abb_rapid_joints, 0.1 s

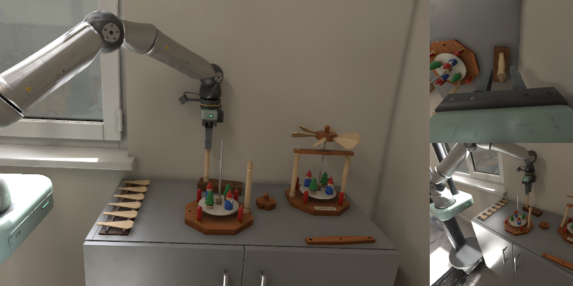R joints -37 48 0 66 0 66 37, 559 396 163, 0 0 -100, 0 100 0, 37. Torso joints 524. Camera 522 -693 492, 5 96 -29, 100 -4 5
MoveAbsJ [-37.4,48.3,-0.1,65.7,0.0,66.1,37.4], vmax, fine, tool0;
g_MoveTo 37.0;
Set_torso [523.6];

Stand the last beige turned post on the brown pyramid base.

MoveAbsJ [-37.4,48.3,-0.1,65.9,0.0,65.8,37.4], vmax, fine, tool0;
